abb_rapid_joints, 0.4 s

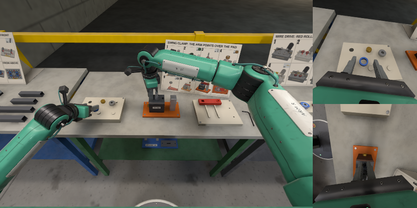R joints 87 11 -86 80 -93 93 -36, 622 31 927, -1 0 -100, 97 24 -1, 13. L joints 9 51 -12 128 -148 65 30, 577 328 897, 79 -13 -60, -16 -99 0, 54. Torso joints 582. Base. Head 0 46. Camera 135 2 1374, 69 0 -72, 0 -100 0
T_ROB_R: MoveAbsJ [86.6,10.9,-85.8,79.5,-93.4,93.1,-35.8], vmax, fine, tool0;
T_ROB_R: g_MoveTo 12.8;
T_ROB_L: MoveAbsJ [8.9,51.1,-12.0,128.0,-148.1,64.7,30.2], vmax, fine, tool0;
T_ROB_L: g_MoveTo 53.6;
Set_torso [582.0];
Set_base [0.0,0.0,0.0];
Set_head [0.0,45.9];

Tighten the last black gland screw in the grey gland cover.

T_ROB_R: MoveAbsJ [87.1,11.0,-86.6,79.5,-92.6,92.5,-87.7], vmax, fine, tool0;
T_ROB_R: g_MoveTo 12.6;
Set_base [0.0,0.1,0.0];
